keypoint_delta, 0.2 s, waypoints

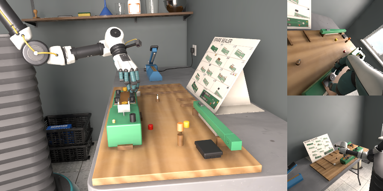R -59 220 907, 0 100 -1, 48 -1 -88, 26, tips 15 26 125, 24 67 126, 7 67 125, -10 41 63, -22 40 58. Base. Camera 315, -1 27 96, 100 5 0

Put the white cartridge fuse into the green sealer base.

R500486500498500504502500496t500500500i500500500m501501499r500500502l500500500 B499500500
